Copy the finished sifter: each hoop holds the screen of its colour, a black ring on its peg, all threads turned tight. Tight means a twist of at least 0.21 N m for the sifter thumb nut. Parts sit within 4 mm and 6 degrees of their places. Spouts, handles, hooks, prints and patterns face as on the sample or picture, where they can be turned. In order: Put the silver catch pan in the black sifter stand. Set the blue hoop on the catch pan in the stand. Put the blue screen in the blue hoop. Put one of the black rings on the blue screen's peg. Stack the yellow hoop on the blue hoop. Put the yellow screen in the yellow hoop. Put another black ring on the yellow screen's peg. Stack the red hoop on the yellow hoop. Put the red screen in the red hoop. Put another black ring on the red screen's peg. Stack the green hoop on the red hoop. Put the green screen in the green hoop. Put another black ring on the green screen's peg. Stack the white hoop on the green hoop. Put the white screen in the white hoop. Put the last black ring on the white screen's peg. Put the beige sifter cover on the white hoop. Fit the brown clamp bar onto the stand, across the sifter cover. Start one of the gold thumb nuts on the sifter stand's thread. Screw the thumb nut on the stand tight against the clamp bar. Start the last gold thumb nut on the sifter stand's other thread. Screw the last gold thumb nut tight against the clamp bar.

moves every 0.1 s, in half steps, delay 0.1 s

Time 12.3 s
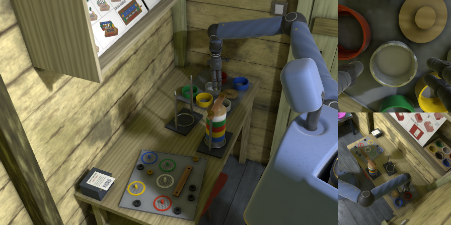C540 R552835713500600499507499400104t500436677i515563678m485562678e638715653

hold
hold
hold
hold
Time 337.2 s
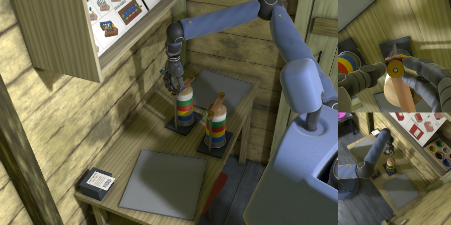C540 R492785629500600500442500581027t500474676i515524677m485525678e600681633

R501492496502442500500e495478485
R502496498502422500500e494478483
R500494500500410500500
R500494500500404500500e497480484
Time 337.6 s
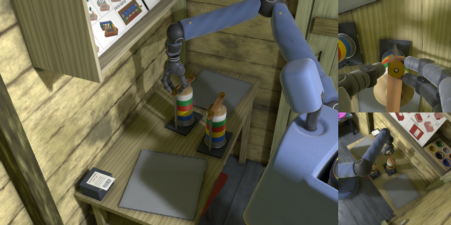C540 R492784628500600500413500550029t500473676i515525677m485526678e600674629

R502496500500402500500
R500496498502402500500e492476481
R500498498502402500500
R500498498500402500500e491474477
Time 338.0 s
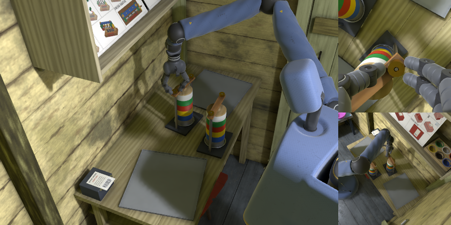C540 R492784629500600500402500478029t500473676i515525677m485526678e599669625

R500498498500402500500
R500496498502402500500
R500496498502402500500e489474474
R497496496500402500500
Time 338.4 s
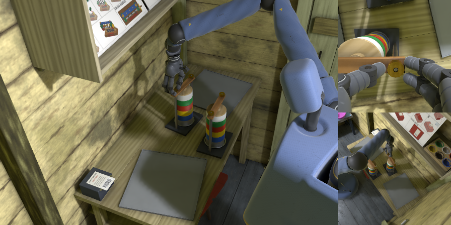C540 R492784629500600500444500417029t500473676i515525677m485526678e598663620

R497496496500402500500e486474472
R499498496500402500500
R499496496500398500500e485474468
R497496496502400502500
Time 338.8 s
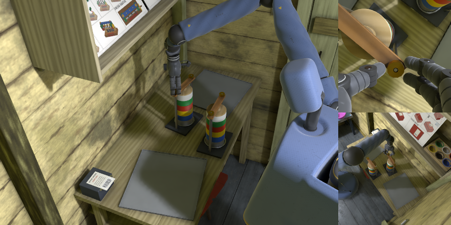C540 R492784629500600499517499402029t500473676i515525677m485526678e595656613

R497496496502402502500e483476467
R499496496500404500500
R501498496500406500500e489494488
R501498496500406500500e496504501
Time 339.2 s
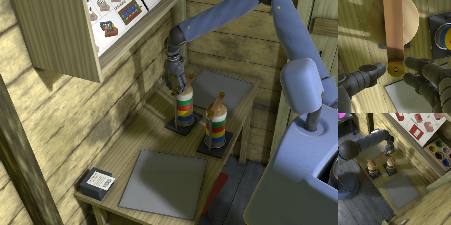C540 R491784629500600500580499441029t500473676i515525677m485526678e592649604

R499498496500408500500e497508505
R499496496500408500500e497506505
R501496494502406502500e496504503
R501498494502406502500e496504503
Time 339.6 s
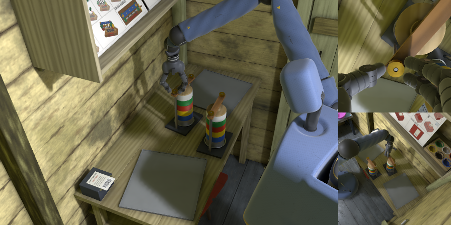C540 R491784629501600499600500509029t500473676i515525677m485526678e592649604

R501498496500406500500e495506505
R501498496500406500500e495508505
R501500496500406500500e497508505
R501500496502406500500e495508505
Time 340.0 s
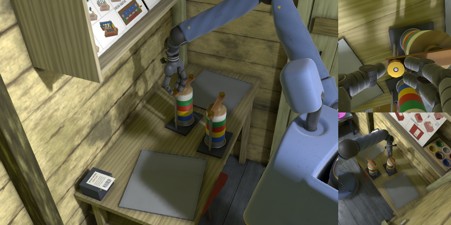C540 R491784628500600500569500573029t500473676i515525677m485526678e592649604

R501500496502406500500e495506507
R503500495500414500500t500505500i500497500m500496500e495506507
R502498498500430500500e497506505
R502496498500450500500i500497501m500496500e496508503
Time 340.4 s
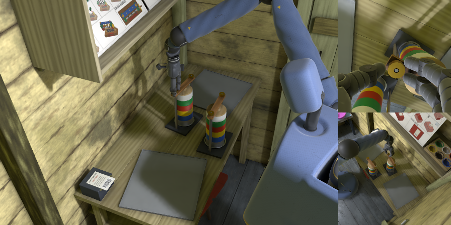C540 R492785628500600500505500600028t500474676i515525677m485525678e593649604

R500496498500476500500t500499500i500497501m500496500
R500498498500494500500t500499500i500496500m500496500
Ri500495500m500495500
Ri500499500m500501500
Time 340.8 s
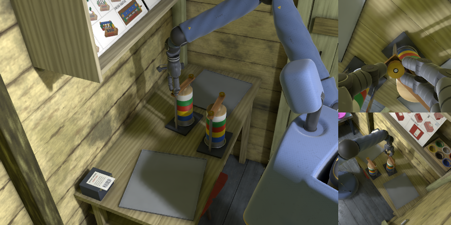C540 R492785628500600500482500598022t500476677i515521678m485520678e593649604

R501496496502510500500t500504499i500498499m500498499e499514516
R501498496500530500500t500508497i500495498m500496498e506534542
R500498498500554500500t500509497i500493498m500494498e512550557
R500498498500580500500t500506498i500494498
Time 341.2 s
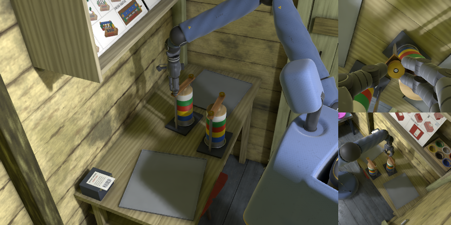C540 R492785628500600500498500600020t500477676i515520678m485520678e594652608

R499496496500598500500t500507498i500494498m500494498
R499496496500600500500t500508497i500494498
R498498498500598500500
R500498498500598500500e497532527
